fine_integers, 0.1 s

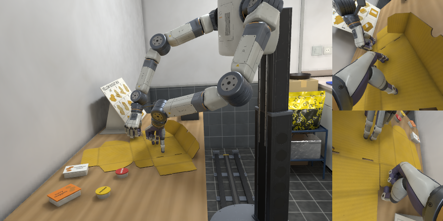R 559 -169 794, 1 -11 -99, 46 88 -9, 0, tips 16 25 107, 20 35 72, 6 44 74, -10 41 66, -22 39 59. L 473 24 815, 2 -1 -100, -17 99 -2, 94, tips 13 8 124, 24 -100 125, 5 -102 124, -10 -41 65, -22 -39 59. Base. Camera 633 1199 1275, -17 -96 -24, -98 19 -7
55932,-16924,79352,7395,30165,-1627,0,1559,2459,10653,1996,3522,7195,614,4353,7415,-960,4054,6643,-2166,3941,5938,47275,2351,81497,-2666,31153,-220,9447,1306,838,12379,2391,-10035,12540,488,-10183,12383,-970,-4054,6486,-2170,-3928,5886,0,0,0

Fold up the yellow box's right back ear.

56004,-16095,79843,7360,30586,449,0,1704,2629,10620,1963,3528,7238,613,4306,7395,-961,4056,6654,-2139,3898,6009,46910,2652,80369,-2558,31322,23,9151,1453,542,12498,2360,-10004,12574,678,-10087,12506,-972,-4054,6459,-2140,-3930,5849,3,-15,0
